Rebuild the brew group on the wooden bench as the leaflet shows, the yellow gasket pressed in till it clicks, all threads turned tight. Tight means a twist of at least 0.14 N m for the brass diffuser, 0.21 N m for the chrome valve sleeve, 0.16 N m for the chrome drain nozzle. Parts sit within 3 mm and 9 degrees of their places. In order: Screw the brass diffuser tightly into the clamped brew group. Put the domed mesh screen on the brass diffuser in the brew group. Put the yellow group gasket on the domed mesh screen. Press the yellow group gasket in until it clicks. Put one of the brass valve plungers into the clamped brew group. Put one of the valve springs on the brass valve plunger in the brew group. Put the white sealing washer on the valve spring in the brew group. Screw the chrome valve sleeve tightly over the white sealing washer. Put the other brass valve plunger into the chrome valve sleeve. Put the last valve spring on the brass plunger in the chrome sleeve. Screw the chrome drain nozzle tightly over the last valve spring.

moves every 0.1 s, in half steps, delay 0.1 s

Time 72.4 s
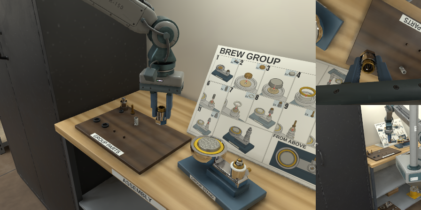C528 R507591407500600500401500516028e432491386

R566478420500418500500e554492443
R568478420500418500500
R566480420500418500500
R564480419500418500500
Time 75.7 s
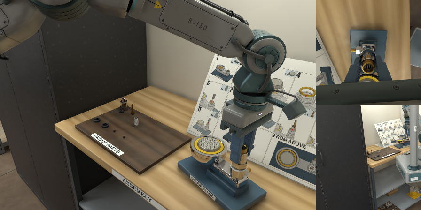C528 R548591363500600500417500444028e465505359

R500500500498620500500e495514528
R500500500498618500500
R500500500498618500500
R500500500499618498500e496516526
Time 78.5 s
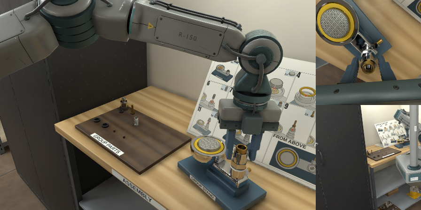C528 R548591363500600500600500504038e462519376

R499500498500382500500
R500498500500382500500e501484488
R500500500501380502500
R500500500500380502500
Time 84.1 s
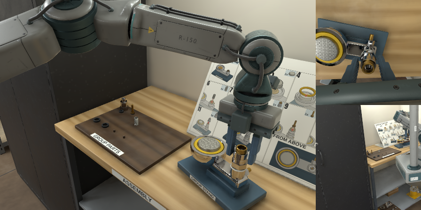C528 R548591363500600500582500443038e462521378

R500500498500380502500
R500500500500380502500
R500498500500382500500e501482488
R500498500502382500500
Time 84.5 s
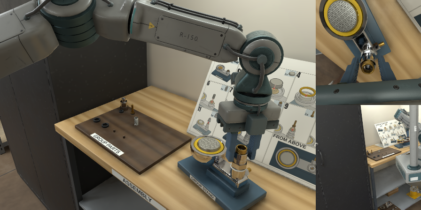C528 R548591363500600500596500527038e463518375

R500500500502382500500
R500500498500380500500e501484488
R499500498500380500500
R500500502500382502500
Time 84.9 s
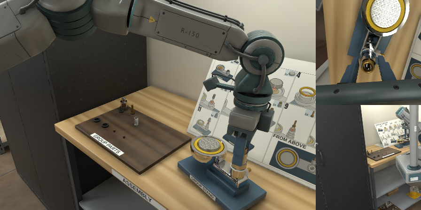C528 R548591363500600500542499591038e463514372

R500500500500382502500
R500500498500380500500e502486484
R500500500500380500500
R500500500500382500500
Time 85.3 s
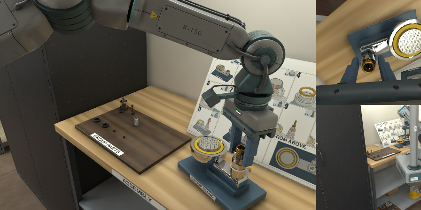C528 R548591363500600500457500590038e463511368

R500498498500382502500e503484480
R498500500500382502500
R500500502502380500500
R500500500502380500500e503488478
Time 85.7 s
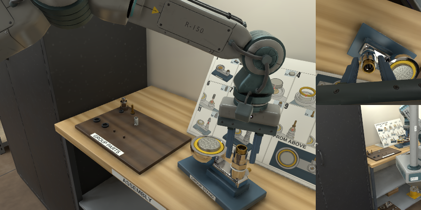C528 R548591363500600500403500526038e464507364

R500500498500382500500
R500500500500382500500
R500498500500382502500
R499500498500382502500e505492479
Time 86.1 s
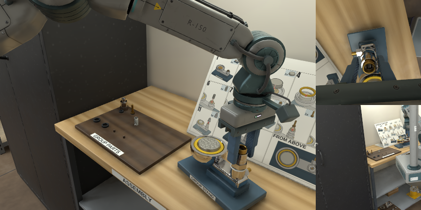C528 R548591363500600500418500442038e465505359

R500502500502388500462
R500500502502428500500
hold
R500498500500496500500
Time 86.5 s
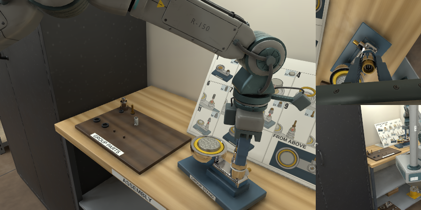C528 R548591363500600500478500402028e466503354

R500498500500508500500
R500498500500548500500
R500498500498592500500e494508523
R500498500499616498500
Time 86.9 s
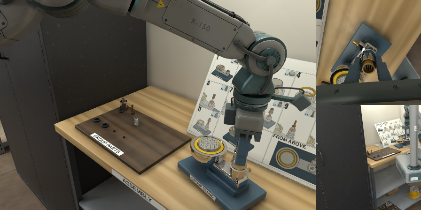C528 R548591363500600500466500406028e466503355

R500498500499620498500
R500498500498618500500e495514530
R500498500498618500500
R500498500498620500500
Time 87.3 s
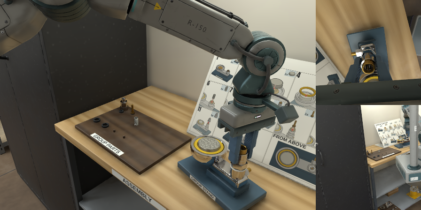C528 R548592363500600500407500463028e465505360

R500498500500620500500
R500498500500618500500e496518526
R500498500498618500500
R500498500498620500500
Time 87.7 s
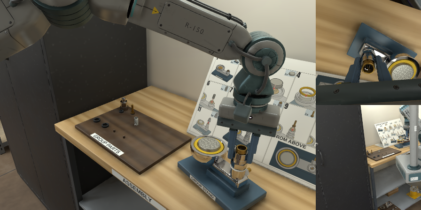C528 R548592363500600500412500548028e464508365

R500498500499620498500
R500498500499618498500e495516521
R500498500499618498500
R502498500498620500500
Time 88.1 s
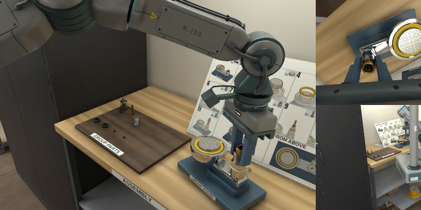C528 R548592363500600501480499598028e463512369

R502498500498620500500e497520520
R502498500498618500500
R502496500498618500500
R502496500498620500500e498520516
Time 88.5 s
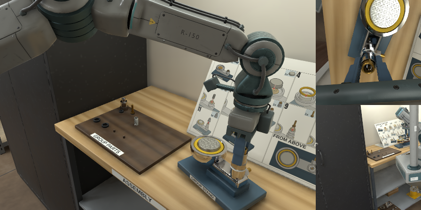C528 R548592363500600501562500578028e463516373

R502496500498620500500
R502496500498618500500
R502496500498618500500e497520514
R502496500498620500500
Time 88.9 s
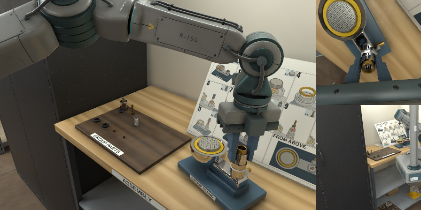C528 R548592363500600501600500503028e462519376

R502496500498612500500
R502496500499570498500
R502496500499526498500
hold
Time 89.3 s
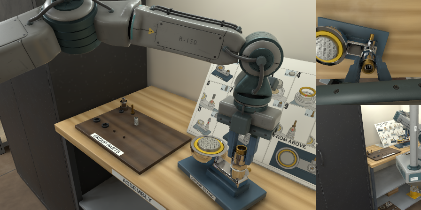C528 R548592363500600500576501435028e462522378

hold
R502496500500500500516
hold
hold
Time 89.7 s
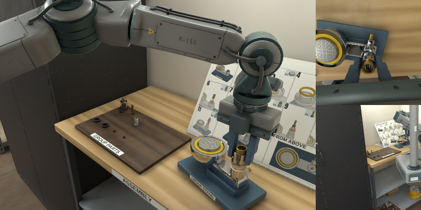C528 R548592363500600500574500433043e462522378

R498502500
R498502500500492500500
R500502500500452500500
R500504498500410500500e497492497
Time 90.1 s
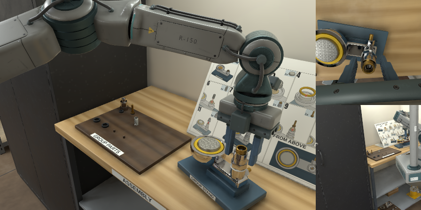C528 R548592363500600500576500435044e462522378

R500504498500390500500
R498504500500388500500
R500504500500386500500e500486492
R500504498500386500500
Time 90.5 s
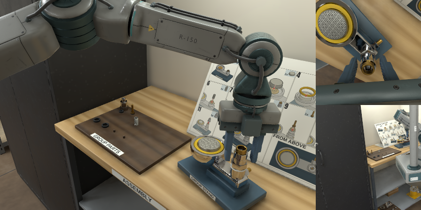C528 R548592363500600500600500501044e462519376

R500504500500386502500
R500504500500386502500e503488486
R500504500501386502500
R500504500502386500500
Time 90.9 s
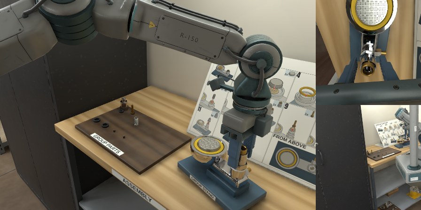C528 R548593363500600500566500575044e463517374

R500504498500386500500e501486488
R498504500500386500500
R500506500500386502500
R500504498500386502500e504490484
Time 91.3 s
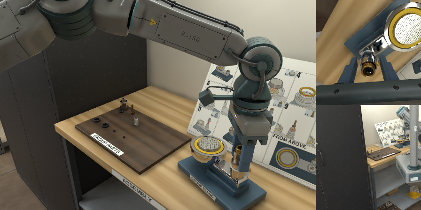C528 R548594363500600500488500599044e463513370

R500502500500386500500
R498502501500386500500
R498502500502386500500
R500502498501386502500e503490480
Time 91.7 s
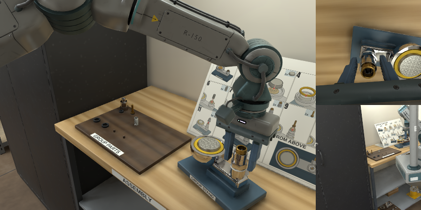C528 R548595363500600500418500558044e464510366

R502500500500386502500
R500500502500386500500
R500500500500386500500
R499500498500390500500e503488480
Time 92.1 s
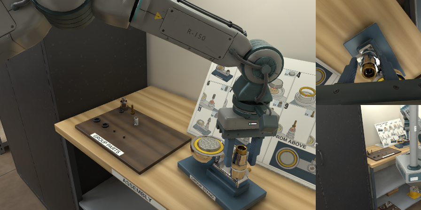C528 R548595363500600500402500478044e465508362

R500500500500414500500
R500500500502444500500
R500498500500470500500
R500500500500486500481
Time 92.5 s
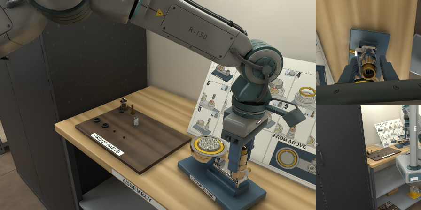C528 R548595363500600500434500425044e466506358

hold
hold
hold
R500500500500508500492
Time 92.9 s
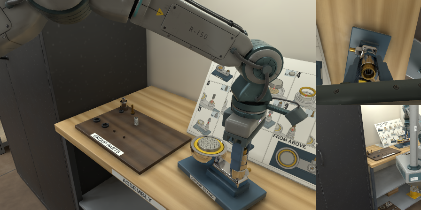C528 R548595363500600500439500420031e466506358

R500500500500544500500
R500500500500584500500
R500500500500606500500e496514526
R500500500500610500500
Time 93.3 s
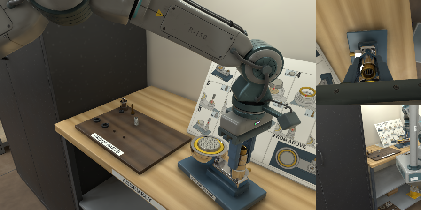C528 R548595363500600500413500451031e466506359

R500500500498608500500
R500500500498608500500
R500500500498608500500e494514525
R500500500498610500500
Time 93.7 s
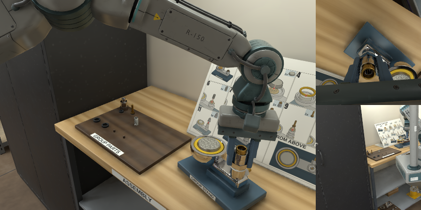C528 R548595363500600501404500529031e465509364

R500498500498610500500
R500498500498608500500e496518524
R500498500498608500500
R500498500498608500500
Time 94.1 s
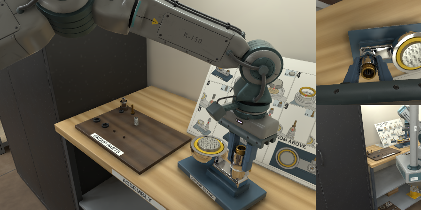C528 R548596363500600501454499589031e464512368

R500498500498610500500
R500498500498610500500e497518520
R500498500498608500500
R500498500498606500500
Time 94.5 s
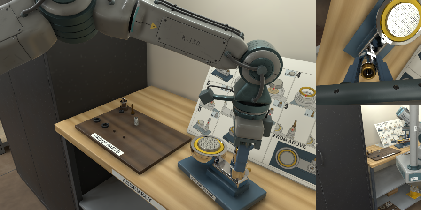C528 R548596363500600501532499595031e464515372

R500498500498600500500
R500498500498590500500e498518516
R500498500498576500500
R500498500498566500500
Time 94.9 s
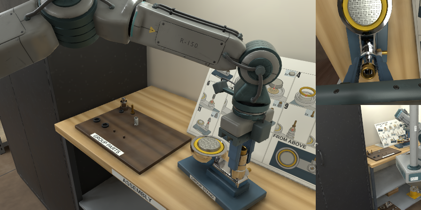C528 R548596363500600501585499552031e463518375

R500498500498558500500
R500498502498552500500
R501498502500548500500
R502498500500544500490
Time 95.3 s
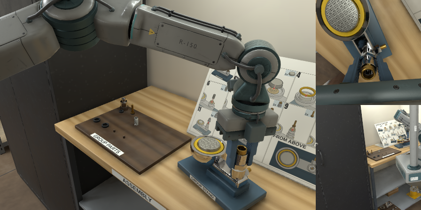C528 R548596363500600500599500517032e463520376

R502498499500542500490
R500498498500538500490
R500498498500526498490
Re499506506
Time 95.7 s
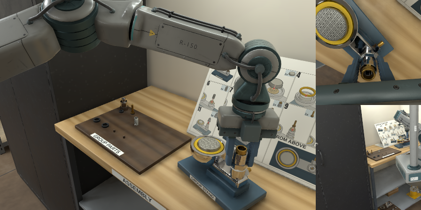C528 R548596363500600500600500492035e463521377

hold
hold
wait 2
R500498498500502500511
hold
